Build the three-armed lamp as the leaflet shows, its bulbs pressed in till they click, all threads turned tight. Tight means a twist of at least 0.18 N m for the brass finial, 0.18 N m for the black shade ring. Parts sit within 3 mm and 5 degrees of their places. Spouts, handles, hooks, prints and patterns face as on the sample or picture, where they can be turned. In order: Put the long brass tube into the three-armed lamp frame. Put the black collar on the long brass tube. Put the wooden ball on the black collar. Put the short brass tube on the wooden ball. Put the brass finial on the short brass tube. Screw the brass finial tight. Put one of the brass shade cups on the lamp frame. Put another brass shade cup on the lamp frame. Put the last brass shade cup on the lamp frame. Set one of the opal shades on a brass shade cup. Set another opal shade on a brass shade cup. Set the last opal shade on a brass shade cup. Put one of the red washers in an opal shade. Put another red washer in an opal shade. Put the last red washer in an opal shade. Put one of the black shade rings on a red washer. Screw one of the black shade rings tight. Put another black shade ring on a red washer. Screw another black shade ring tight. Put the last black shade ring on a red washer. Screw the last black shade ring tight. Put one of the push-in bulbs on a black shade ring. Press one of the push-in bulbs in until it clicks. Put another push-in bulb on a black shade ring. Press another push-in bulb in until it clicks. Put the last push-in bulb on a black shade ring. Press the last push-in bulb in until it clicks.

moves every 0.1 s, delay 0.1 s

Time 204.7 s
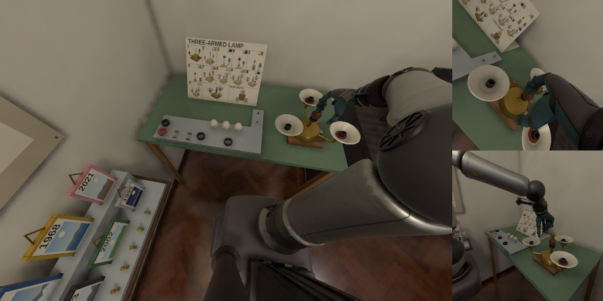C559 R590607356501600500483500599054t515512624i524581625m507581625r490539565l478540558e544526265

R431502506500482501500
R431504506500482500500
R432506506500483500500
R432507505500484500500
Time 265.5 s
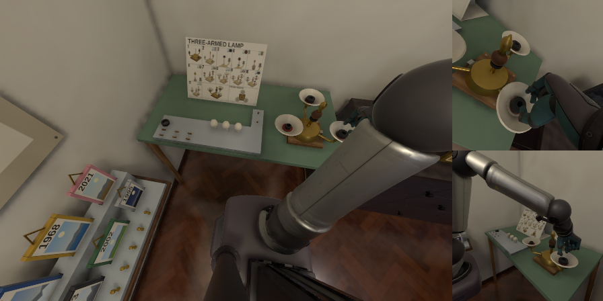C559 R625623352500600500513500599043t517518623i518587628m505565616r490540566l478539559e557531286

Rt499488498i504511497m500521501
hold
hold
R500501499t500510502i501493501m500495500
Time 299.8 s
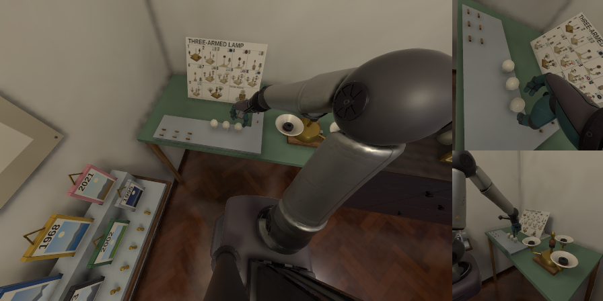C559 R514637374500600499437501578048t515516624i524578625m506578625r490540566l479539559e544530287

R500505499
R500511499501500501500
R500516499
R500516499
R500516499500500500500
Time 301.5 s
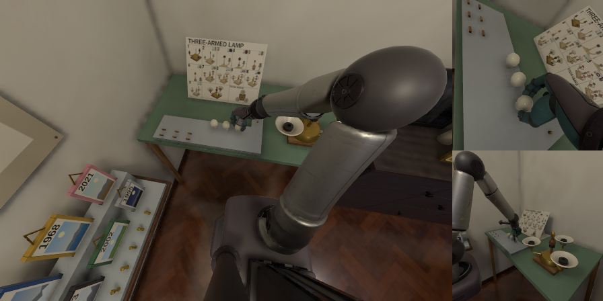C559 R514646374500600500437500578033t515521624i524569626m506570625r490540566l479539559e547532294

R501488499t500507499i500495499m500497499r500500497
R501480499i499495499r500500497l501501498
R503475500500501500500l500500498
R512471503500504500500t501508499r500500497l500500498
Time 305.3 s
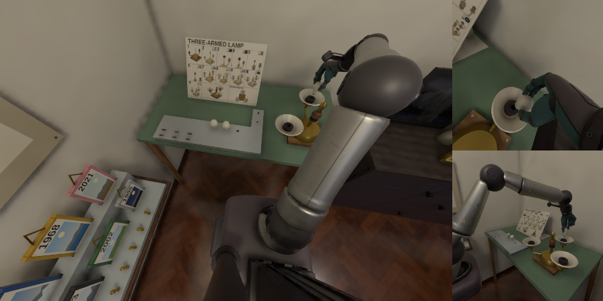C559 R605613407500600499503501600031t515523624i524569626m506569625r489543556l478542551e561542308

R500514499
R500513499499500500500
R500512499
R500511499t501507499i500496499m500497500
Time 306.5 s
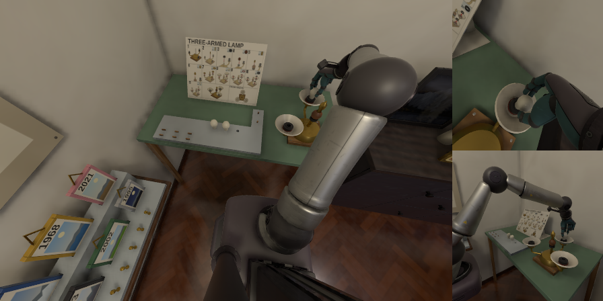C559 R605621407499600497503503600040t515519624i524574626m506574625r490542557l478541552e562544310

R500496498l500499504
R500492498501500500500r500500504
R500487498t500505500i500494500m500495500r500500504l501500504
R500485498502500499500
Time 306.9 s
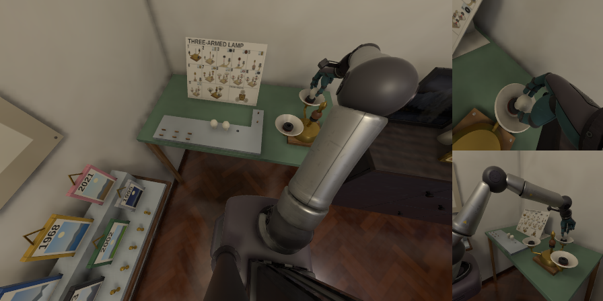C559 R605620407499600498503502600040t515519624i524575626m506574625r490541564l478539557e562543309

R500485498t500505500i500493500m500495500
R500487497t500504500i500493499m500495500
R500489498501500500500t500504500i500493500m500495500
R500493498t500504500i500494500m500495500
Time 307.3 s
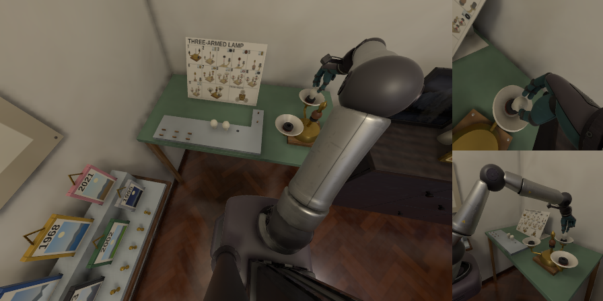C559 R605615407500600499503501600026t515525624i524566625m506567625r490541566l479539560e561542308

R501496499t500504500i500495500m500495500
Rt500504500i500494500m500495500
R500500499t500504500i500495500m500495500
Rt500505500m500495500
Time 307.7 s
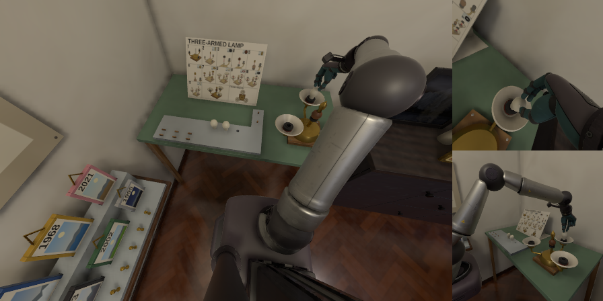C559 R606614407500600500503500600015t515529624i524559626m506561625r490541566l479539560e561542307

R499502499t500505500
R500503499t500505500
R500505499t500501500
R500507499t501508497i499496498m500495498r500500499l500500499
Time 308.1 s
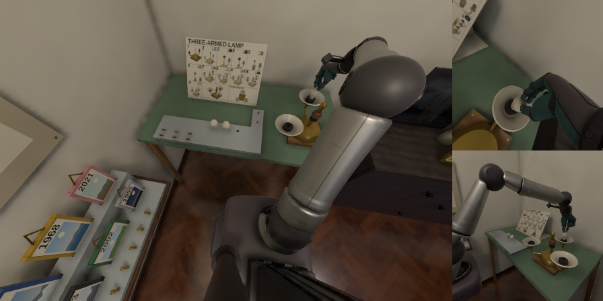C559 R606615407500600500503500600006t515535624i524556626m506557625r490541566l479539560e561542307

R500509499t501516494i498492496m499492496r500500497l501500497
R499511498t502519492i498490496m499491496
R499513498t502516494i498490497m499492497r500500497
R500516498t501508497i499492498m500498499r500500497l501500497
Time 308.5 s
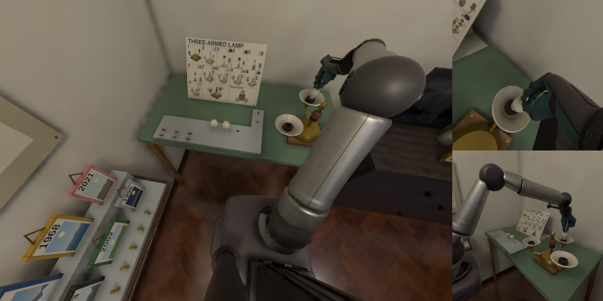C559 R606615407500600501503499600000t515543621i524554624m505550622r490541564l479539557e562542308

R501517498t501502500i499495499m501501501
R501518498t500498501i499498500m501503502r500501498l500501499
hold
hold
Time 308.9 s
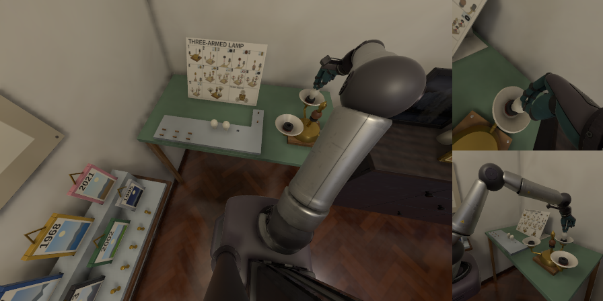C559 R606615408500600502503498600000t515542622i523553625m506550623r490541561l479539555e562542308

R501503497498499500500
R497489496498498500500i500498499r500500499l500501499e494497498
R479484491499495500500t500494501i500504500m500509503r500500501l500500501e486490489
R458481486500492500500t499483502i502516501m500519503r500499503
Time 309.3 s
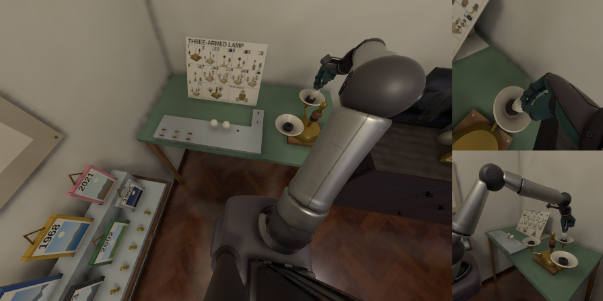C559 R605615407500600500501500600000t515541623i523552625m506552624r490541561l479540555e561542307

R440489481500489500500t500476502i501525501m500524501r500499505
R433498480500487500500i500521500m500519500r500498503l500500502
R431506480500487500500r500500502
R432509480500487500500r500500501l500500502
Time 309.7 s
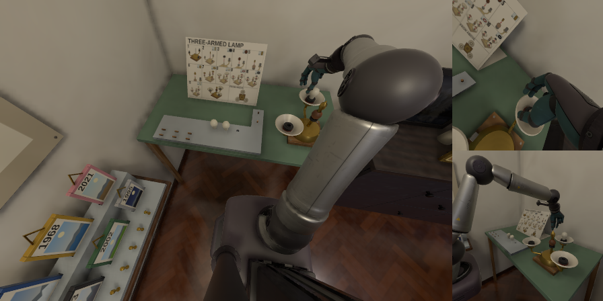C559 R585611401500600500489500599043t515518625i524576626m506576625r490540565l478540557e554536300

R432512479500487500500
R433513480500487500500t500499500
R433515480500487500500l501500501
R433515480500487501500
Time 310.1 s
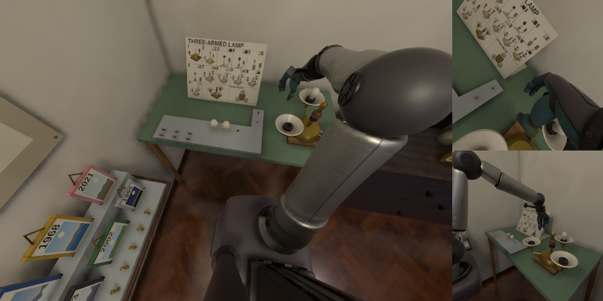C559 R562615395500600500474500596047t515516625i524578625m506578625r490540566l478540558e549531291

R433516480500487501500
R434517480500487500500l500499501
R434518480500487500500
R434519480500487500500
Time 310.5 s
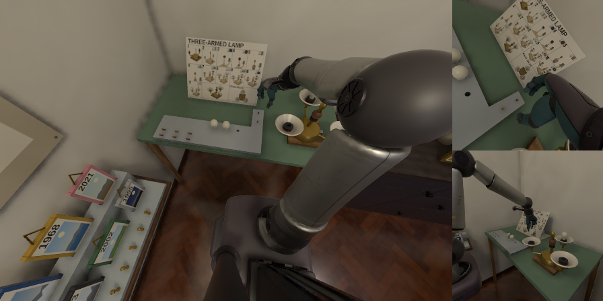C559 R539621388500600500459500591048t515515625i524578625m506578625r490540566l479539559e545529286

R435520480500488501500
R436521480500488500500
R436523481500488500500
R438524481500488500500
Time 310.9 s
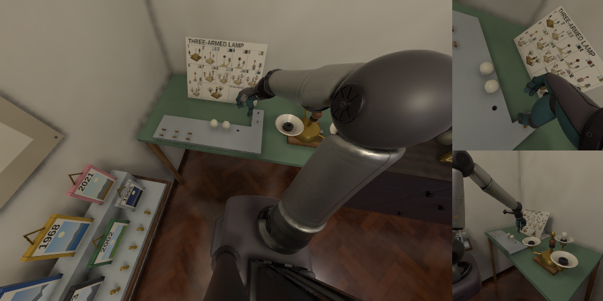C559 R517628382500600500446500584048t515515625i524578625m506578625r490540566l479539560e543529286

R448523484
R461520487500495501500
R477512492
hold
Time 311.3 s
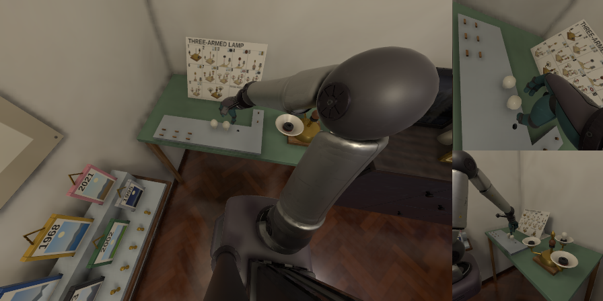C559 R500636377500600500439500579048t515515625i524578625m506578625r490540566l479539560e540530289

R498501498500500500500
hold
hold
hold
R501505500
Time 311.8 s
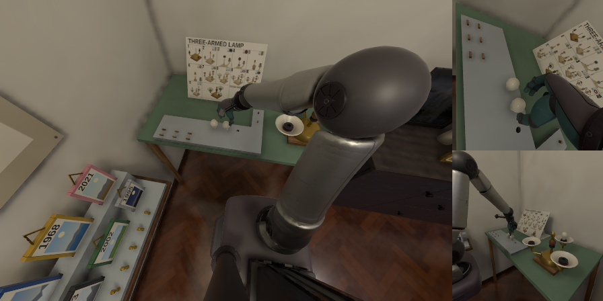C559 R498637376500600500438500579048t515515625i524578625m506578625r490540566l479539560e539531290

R502511501
R502515501
R502516500
R501516499
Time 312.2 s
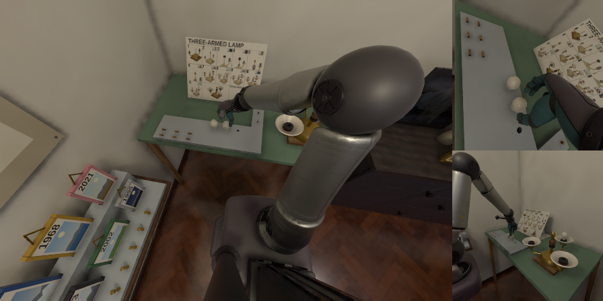C559 R499640377500600500438500579048t515515625i524578625m506578625r490540566l479539560e540531293

R500515498t500506500i500495500m500495500
R501512499e500503509
R500507499i500495500m500495500
Rt500505500i500495500m500495500
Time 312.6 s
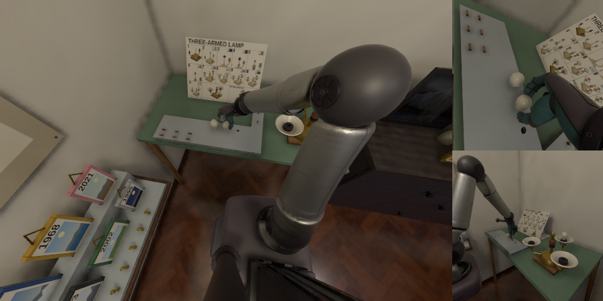C559 R499646376500600500439500579040t515519625i524574625m506575625r490540566l479539560e541533297

R501501499t500505500i500495500m500495500
Rt500505500i500495500m500495500
Rt500503499i500499500m500499500
Rt500507498i500498499m500498499r500500499l500500499
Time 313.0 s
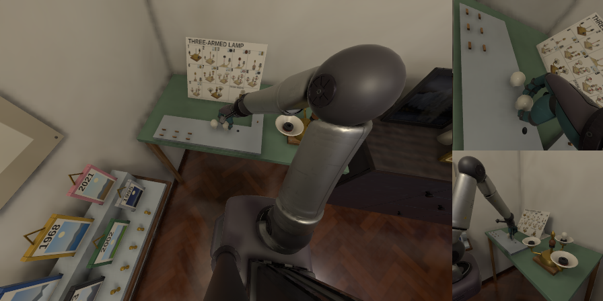C559 R499647377500600500438500579033t515522625i524570626m506570626r490540566l479539560e541533297

Rt500511497i499496499m500496498r500500497l501500497
hold
Rt501510498i499494499m500495498r500500497l501501497
R501499499r500500497l501501497
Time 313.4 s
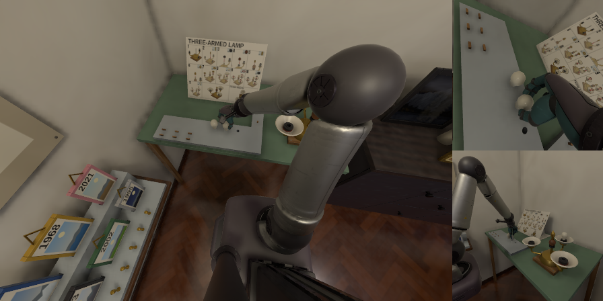C559 R499647377500600500438500579031t515524624i524570625m506571625r490540563l479539557e541533298

hold
Rr500500497l500500498
Rm500495499r500500497l500500498
hold
Rr500501498l500501498
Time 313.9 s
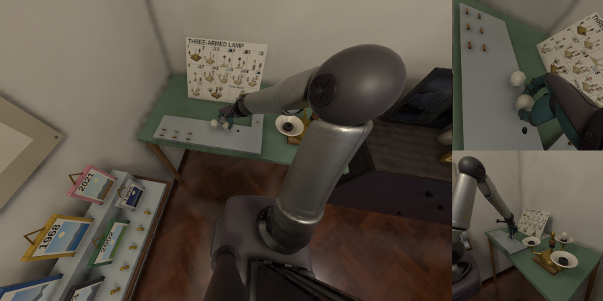C559 R499647377500600500438500579031t515524624i524570625m506570625r490540559l479540554e541533298

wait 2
Rr499501499l500501499
R501495499
R501488499
R501480499r500502499
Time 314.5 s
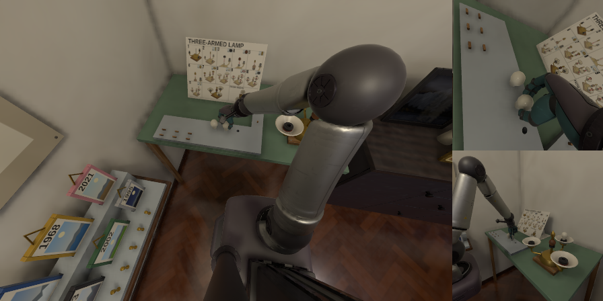C559 R499647376500600500438500579031t515524624i524570625m506570625r490541557l478541551e541533297

R503475499
R510469497500501500500
R524462495
R539458492500502500500
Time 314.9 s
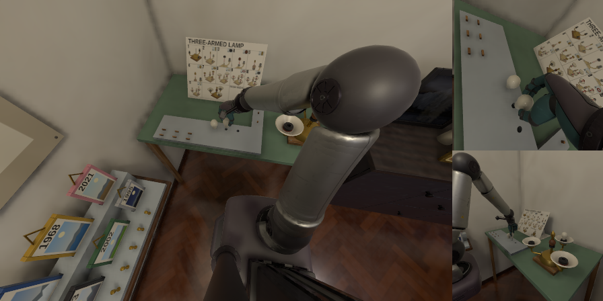C559 R500639376500600500439500579031t515524624i524570625m506570625r490543556l478542551e539531292

R552459489500504500500
R559464487500505500500
R563468486500506500500
R565472486500507500500
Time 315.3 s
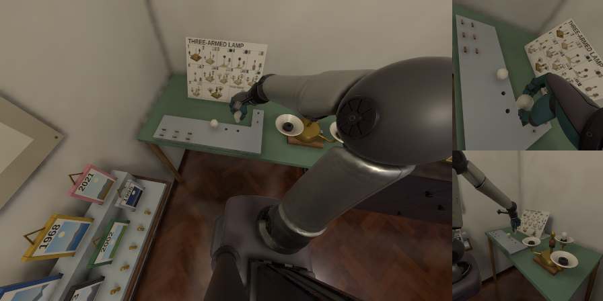C559 R515626374500600500442500581031t515524624i524570625m506570625r490543556l478542551e542527279

R566475486500508500500
R567477486500509500500
R567479486500511500500
R568480486500512500500
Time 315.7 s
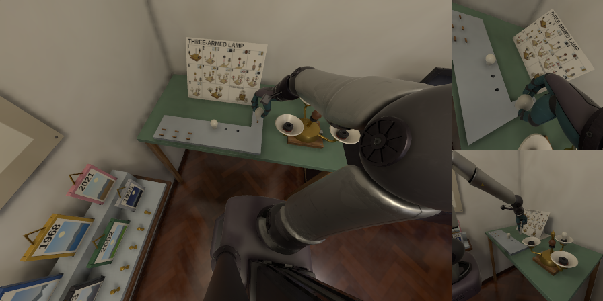C559 R537617369500600501449499586031t515524624i524570625m506570625r490543556l478542551e543526269

R568483486499513500500
R569484486499514499500
R570486486500516499500
R570488486500517499500
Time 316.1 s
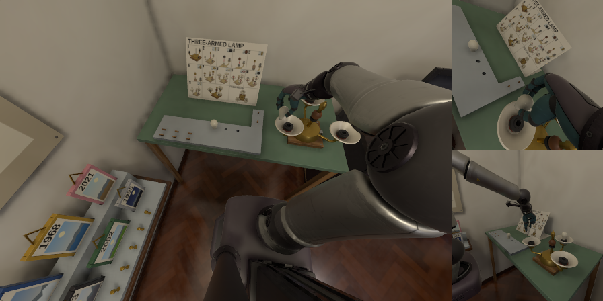C559 R560611365500600500463500593031t515524624i524570625m506570625r490543556l478542551e542526265

R570489486500518500500
R570492486500520500500
R570493486500521500500
R569496485500522499500
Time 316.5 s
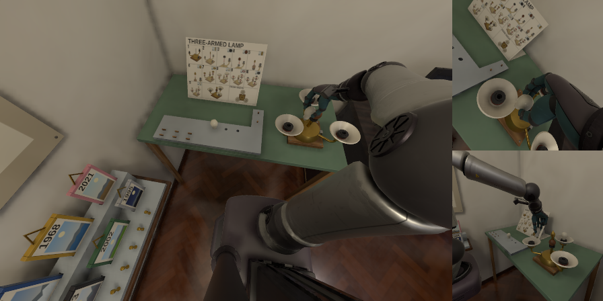C559 R584607361500600500483500599031t515524624i524570625m506570625r490543556l478542551e543526267

R569499485500523499500
R568504486500523499500
R567510486500524500500
R559515488500521500500
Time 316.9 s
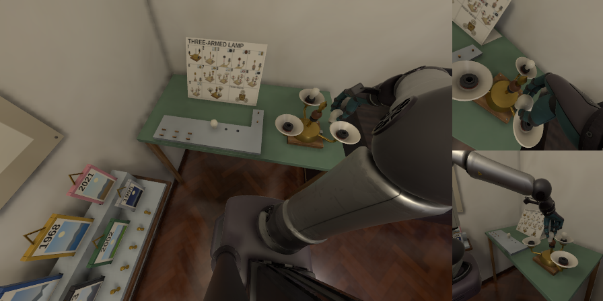C559 R607606356500600500510500600031t515524624i524570625m506570625r490543556l478542551e547526271

R547519490500516500500
R531516493500509499500
R516510496
hold
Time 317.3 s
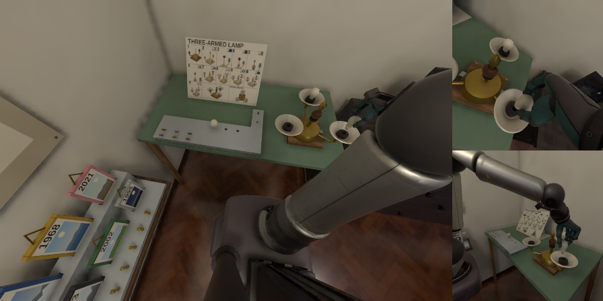C559 R625612353500600500530500595031t515524624i524570625m506570625r490543556l478542551e553528278

hold
hold
hold
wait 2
R499500499
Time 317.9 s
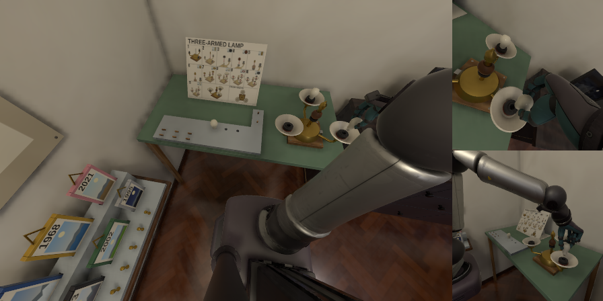C559 R626613353501600500531500595031t515524624i524570625m506570625r490543556l478542551e553528279

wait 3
R498505499
R498511499
R498514499
R499513499
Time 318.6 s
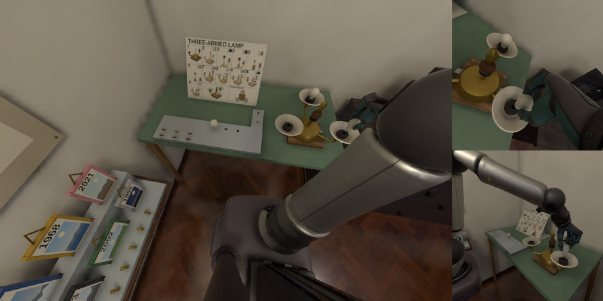C559 R626616353501600500530500595031t515524624i524570625m506570625r490543556l478542551e554528279

R500512499
R500511499t501507499i500496499m500496499
R499509499t500502500i500499500m500499500
R499506499t500499500i500501500m500501500
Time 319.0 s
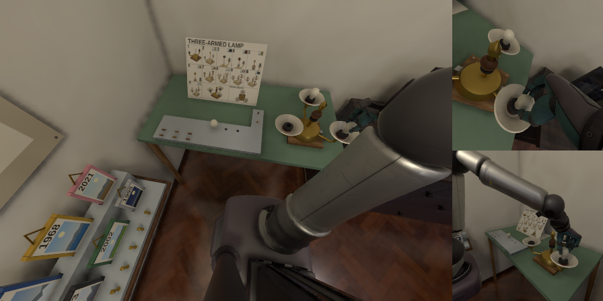C559 R625620353501600500531500595032t515523624i524570625m506570625r490543556l478542551e555529280

Rt500497500i500504500m500503500
R500501499m500504500
hold
Rt500499500m500501500r500499502l500499501
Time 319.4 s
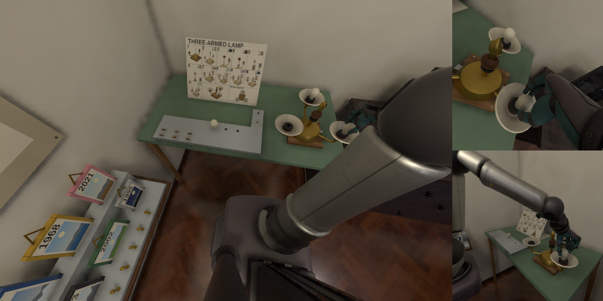C559 R625621353501600500531500595038t515521624i524574625m506574625r490543556l478542551e555529281

Rt500499500r500498504l500499504
Rr500499503l500499503
R500497499r500499506l501499505
R500492499l500500503
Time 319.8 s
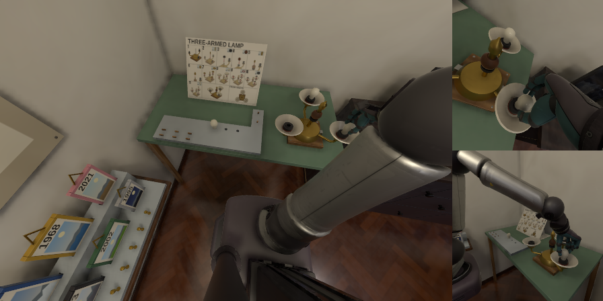C559 R625621353501600500531500595039t515520624i524574625m506574625r490541560l478540554e555529281

R500487499t500505500i500495500m500495500r500499506l501499505
R500484499500500501500
R500485499t500505500i500495500m500495500
R500487498t500504500i500495500m500495500
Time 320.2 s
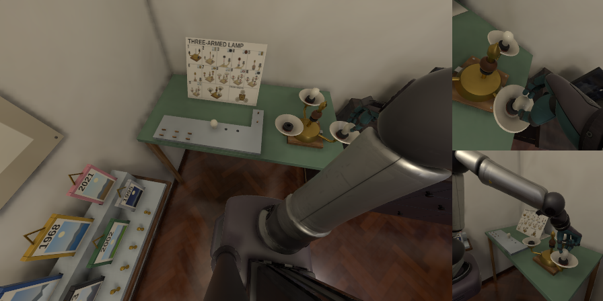C559 R625617353500600500531500595031t515524624i524570625m506570625r490540566l479539560e554529280

R500489498t500504500i500495500m500495500
R500492499t500504500i500495500m500495500
Rt500504500i500495500m500495500
Rt500504500i500495500m500495500
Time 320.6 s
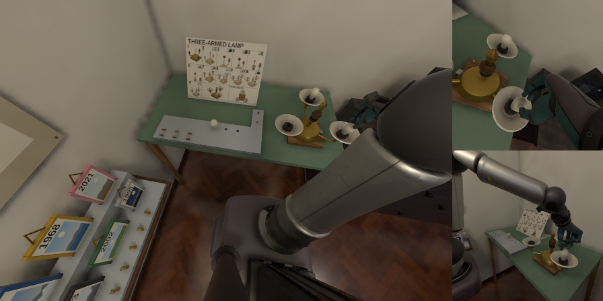C559 R626614352500600500531500595021t515528624i524564625m506564625r490540566l479539560e553528279

R500500499t500504500i500495500m500495500
R500501499t500505500i500494500m500495500
R500502499t500505500m500496500
R500504499t499505500
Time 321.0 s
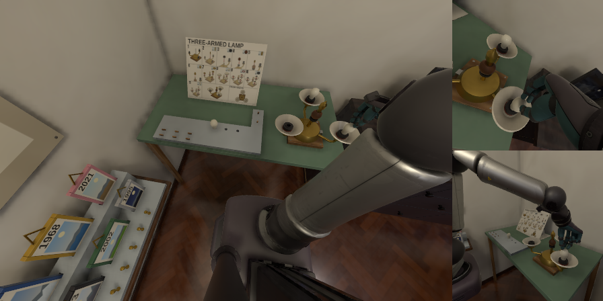C559 R626614352500600500531500595009t516533625i524558626m506558626r490540566l479539560e553528279

R499505499t500510497i499495498m500495498r500500499l500500499
R499507499t500502500i499500500m500499500r500500499l500500499
R499509499i500501500m500501500r499500500l501500500
R499511498t500497501m500502501r500500501l500500501
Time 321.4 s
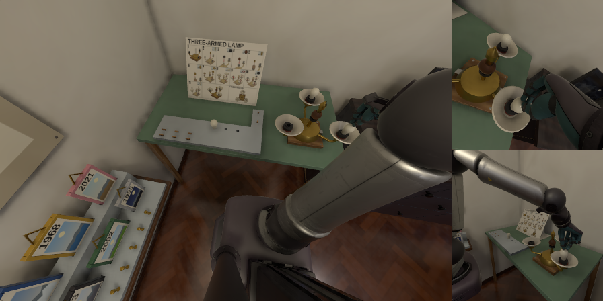C559 R626615353500600500531500595000t515540623i523554625m506555624r490540566l479539559e554528279

R499514498t500496501m500502501
R499516498
R499517499t500495502m500502502
R498516499499500501500t500499501m500503502
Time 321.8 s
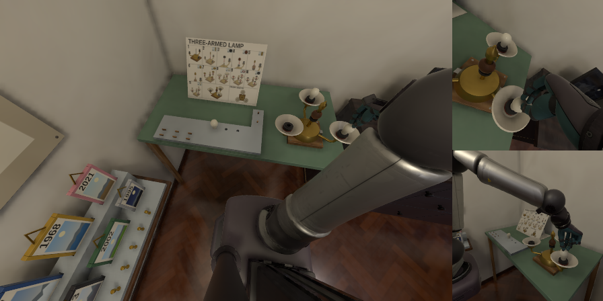C559 R626616353501600501531499595004t515537624i524557625m506555624r490540567l478539560e554529280

R498516499t501507498i499496499m500499500r500500498l501500498
Rr500500497
Rl501500497
Rt501508498r500500497
